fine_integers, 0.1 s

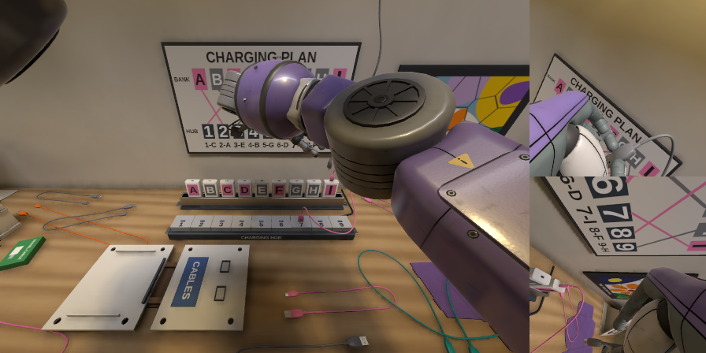R 626 -128 247, -40 -67 -62, 82 -57 9, 12, tips 15 28 124, 15 66 126, 6 44 74, -10 40 66. L 558 -119 532, 67 -61 -42, -67 -74 0, 4, tips 17 -33 106, 18 -59 107, 7 -45 63, -10 -43 56. Base. Head 0 33. Camera 200 0 440, 84 0 -54, 0 -100 0
62640,-12798,24733,22153,11003,-10010,1231,1528,2765,12443,1517,6638,12568,602,4355,7407,-991,4026,6634,55757,-11905,53203,22041,-8478,14075,374,1741,-3324,10630,1823,-5939,10713,670,-4458,6295,-1022,-4294,5570,0,0,0,-12,5714

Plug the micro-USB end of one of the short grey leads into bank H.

62953,-14058,23849,22700,9758,-10278,1220,1519,2776,12443,1502,6623,12566,592,4357,7402,-994,4051,6662,55722,-11920,53212,22031,-8483,14079,0,1753,-4134,10259,1986,-5061,10163,672,-4460,6288,-1021,-4302,5572,-1,-28,-1,-14,5714
